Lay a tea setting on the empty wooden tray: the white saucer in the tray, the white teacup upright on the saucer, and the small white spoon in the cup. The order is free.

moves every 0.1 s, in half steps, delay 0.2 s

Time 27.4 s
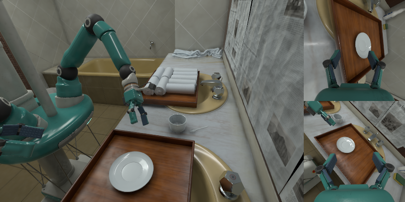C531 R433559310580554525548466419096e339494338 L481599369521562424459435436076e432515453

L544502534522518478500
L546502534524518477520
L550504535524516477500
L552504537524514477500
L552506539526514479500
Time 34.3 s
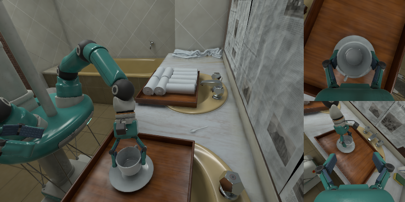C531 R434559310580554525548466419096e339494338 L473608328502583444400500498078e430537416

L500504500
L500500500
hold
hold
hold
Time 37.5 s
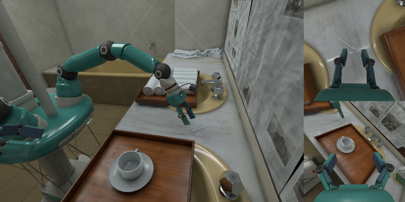C531 R434559310580554525548466419096e339494338 L531610382544583465437500422040e446543439

L498496500
L498496500
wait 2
L504504496
L509514491
L517530486
L520538484
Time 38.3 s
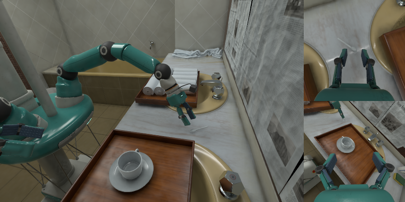C531 R433559310580554525548466419096e339494338 L532611382544583465437500422040e446544439

L515536486
L507528493
L504518498
L502510500
hold
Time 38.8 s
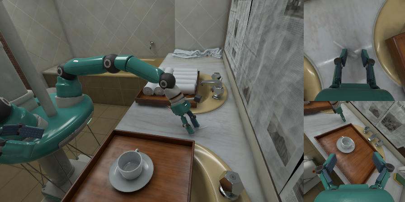C531 R434559310580554525548466419096e339494338 L535620378543583465437500422040e448557434

hold
L500500500500498500490
L500500500500498500490
L498500500500500500490
hold
L500500500500500500490
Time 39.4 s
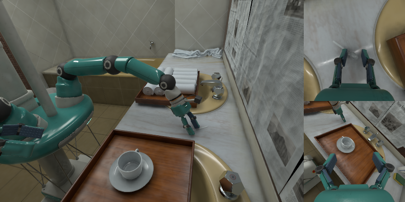C531 R433559310580554525548466419096e339494338 L536621378544583465438500422040e448559433

hold
hold
hold
L498502500500500500505
hold
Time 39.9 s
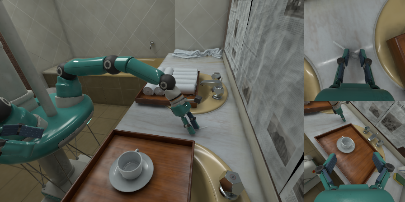C531 R433559310580554525548466419096e339494338 L536621378544583465438500422029e448559433

hold
hold
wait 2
L498490500
L494478503500502502500
L481466508500512500500
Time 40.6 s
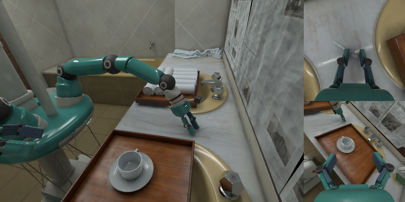C531 R433559310580554525548466419096e339494338 L536621378544583465438500422029e448558433

L460466518500520500500
L443478528500528500500
L433492533500534500500
L429498535500536502500
L429500533500534502500
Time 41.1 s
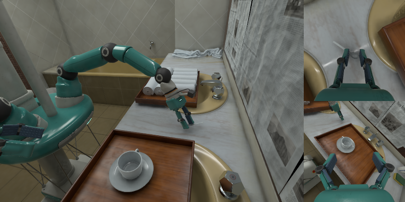C531 R433559310580554525549466419096e339494338 L528615382539583460428500431029e447544441

L440510526500528500500
L456522519500522500500
L477526510500514502500
L492522505500506502511
L498510500
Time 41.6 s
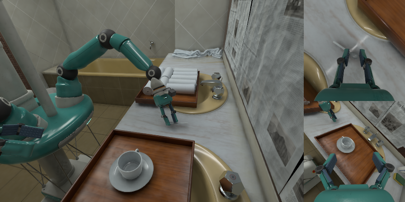C531 R433559310580554525549466419096e339494338 L512617390527583451412501453029e444532452

hold
hold
hold
hold
L498486500
L500474500500496500500
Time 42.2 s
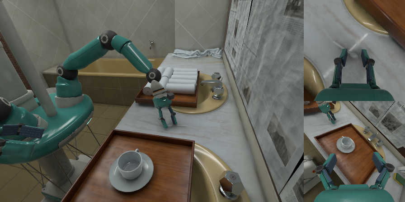C531 R434559310580554525548466419096e339494338 L511621390525583450410500456040e445534453

L504464500500486502500
L508464499503474506500
L512472501503468508500
L512484499503464508486
L512492499503462510500
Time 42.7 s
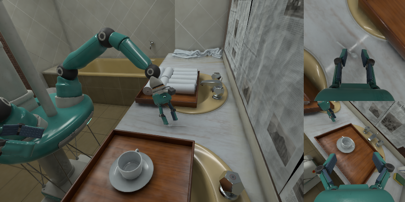C531 R433559310580554525548466419096e339494338 L512614390528584453416499446040e443530452

L514494499503462510500
L516492498505462508500
L516490500505462506500
L516490498505464506500
L516492498505464508500
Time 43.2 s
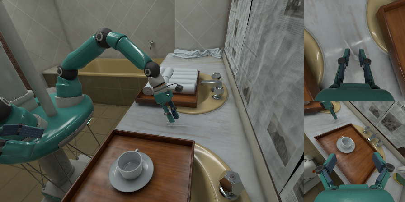C531 R434559310580554525548466419096e339494338 L516612390535588467439495421026e442530447

L516490498507462507500
L516490498507462505500
L518490498506464503500
L516490498507468505500
L512492499504478504500
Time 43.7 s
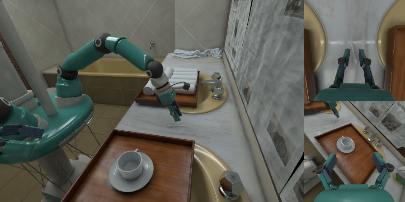C531 R434559310580554525548466419096e339494338 L520610389538591485470497405026e443535439

L506494499504486502500
hold
L500496500500498500500
hold
hold
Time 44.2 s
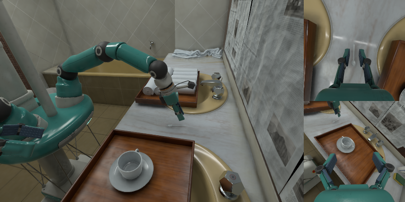C531 R434559310580554525548466419096e339494338 L523609389537593496488500401026e443543432

hold
hold
L502506500
L508518499
L514536499500498500500
L516544500
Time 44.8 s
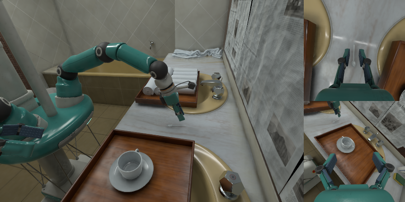C531 R433559310580554525548466419096e339494338 L524610389537593496489500401026e444543432

L510540501
L504528500
L502518500
L500510500
L500504500
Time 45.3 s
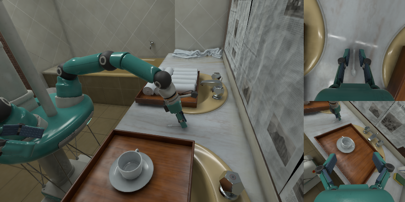C531 R433559310580554525548466419096e339494338 L527620389537593496489500401026e446553430

hold
hold
L498502500500500500490
L498502500500500500490
L498502500500500500490
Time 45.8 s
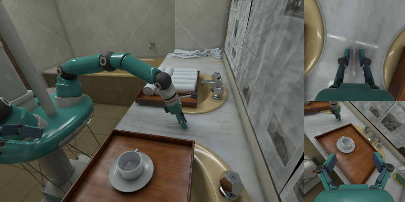C531 R433559310580554525548466419096e339494338 L527621389538593496490500401026e446553430

hold
L500502500500500502480
hold
hold
hold
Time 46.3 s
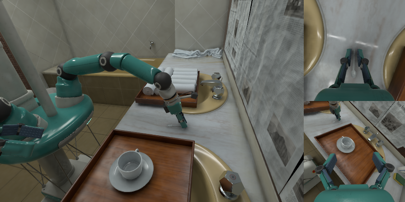C531 R433559310580554525548466419096e339494338 L527621389537593496490500401016e446554430

hold
hold
hold
hold
L498488500
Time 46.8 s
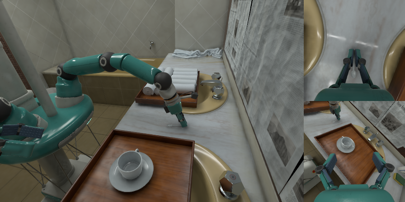C531 R433559310580554525548466419096e339494338 L527621389537593496490500401005e446554430

L498472498
L493446487496508496500
L483432476491516495500
L474434466489524495500
L470450459487530493500
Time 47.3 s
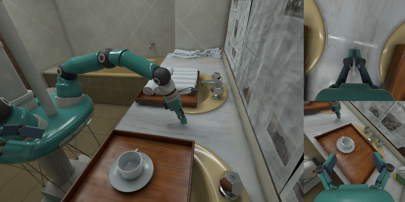C531 R434559310580554525549466419096e339494338 L526614387538592493485498401005e445550431

L467458455485532491500
L467460455483532494500
L467462455483532494500
L467464453483532492500
L465466453485532489500
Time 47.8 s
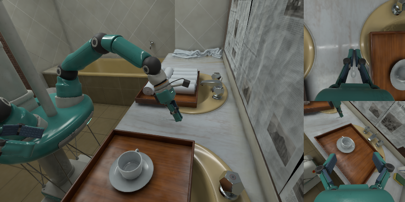C531 R433559310580554525549466419096e339494338 L518601375539587470458488410005e440534436

L463466454485532489500
L463468452483532492500
L463468452483532490500
L461472452485532489500
L459472450485532488500
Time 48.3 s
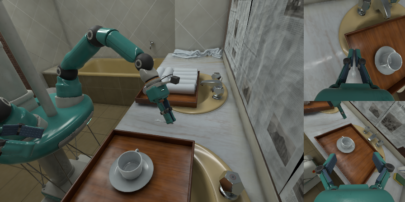C531 R433559310580554525548466419096e339494338 L508593362534577447432481429005e437526438

L456476448483532488500
L456478448483532488500
L456480448483530488500
L454480446482530486500
L452484445482530484500
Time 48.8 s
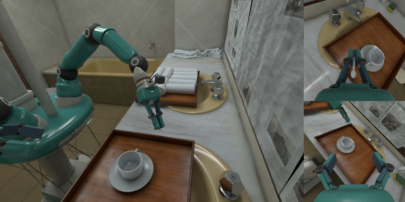C531 R434559310580554525548466419096e339494338 L497587348524565428413481455005e435524438

L450488443482528484500
L448490441482528484500
L446494441480528482500
L446498443480524482500
L451500449482520484500
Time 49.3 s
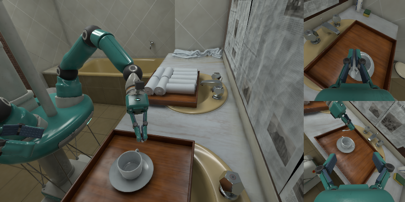C531 R433559310580554525548466419096e339494338 L483584333511549414402490482005e434525433

L462502460487516487500
L475502474491510491500
L487498489
L494498499500502498500
hold
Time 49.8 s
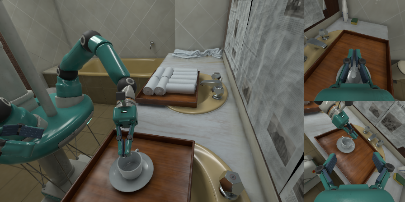C531 R434559310580554525548466419096e339494338 L473585322503537407400500497005e433529427

L500498500
hold
L500508502
L498520504
L499536506
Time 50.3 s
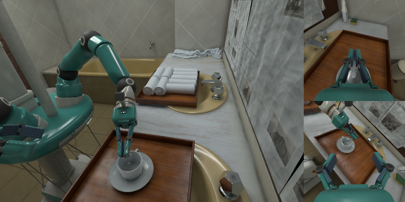C531 R434559310580554525548466419096e339494338 L473585322502538407400500498005e433529426

L499548508
L499550508
L499544508
L499528508
L499516506500500500516
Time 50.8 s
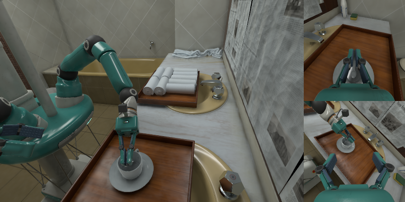C531 R434559310580554525548466419096e339494338 L473597323502538407400500498005e436534426

L500504504
hold
hold
hold
hold
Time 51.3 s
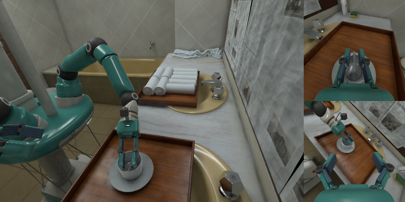C531 R434559310580554525548466419096e339494338 L473600324502537407400500498022e437536426

L498486500
L498470502500500500509
L493446509
L486430518500500500530
L479428526
L471436535500500500535
